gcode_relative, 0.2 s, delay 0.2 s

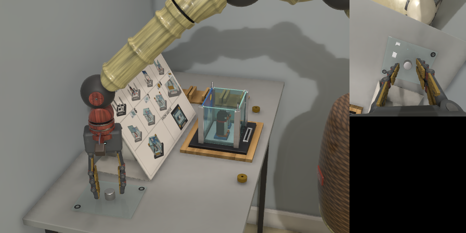R 769 69 40, 0 0 -100, 99 14 0, 52. Base. Camera 527 1096 794, 5 -88 -47, -100 -4 -3

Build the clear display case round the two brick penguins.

G91 G1 X0.0 Y0.0 Z0.0 A0.0 B0.0 C0.0 S18.0
